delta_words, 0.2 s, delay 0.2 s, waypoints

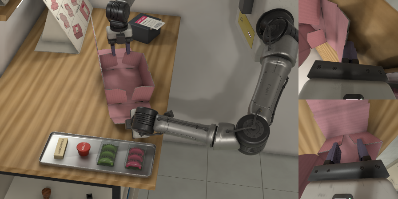R -62 1037 1679, 7 100 1, 98 -7 20, 46. L 12 1103 1300, -14 71 69, 14 70 -70, 0. Base. Camera 1123, 3 60 80, 100 -5 0

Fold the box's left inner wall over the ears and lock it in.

R down 19 tipnear 1 tipleft 4 close 22 L right 1 up 3 away 6 tipaway 0 open 1 B501500500
